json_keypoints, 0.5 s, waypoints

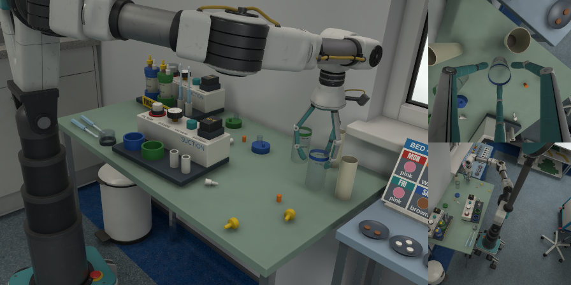R 569 -487 888, 0 0 -100, -99 -17 0, 62, tips 0 -38 200, 33 19 200, -33 19 200. Base. Camera -241 -1096 1394, 55 72 -44, 80 -59 3
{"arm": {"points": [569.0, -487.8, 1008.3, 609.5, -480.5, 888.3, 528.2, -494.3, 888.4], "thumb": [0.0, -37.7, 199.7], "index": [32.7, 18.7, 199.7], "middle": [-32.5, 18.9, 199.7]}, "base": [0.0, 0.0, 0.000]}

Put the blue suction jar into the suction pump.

{"arm": {"points": [569.1, -487.9, 1008.4, 595.4, -482.9, 888.4, 542.4, -492.0, 888.4], "thumb": [0.0, -26.0, 199.8], "index": [22.6, 13.2, 199.7], "middle": [-22.4, 13.2, 199.8]}, "base": [-0.1, 0.0, 0.000]}
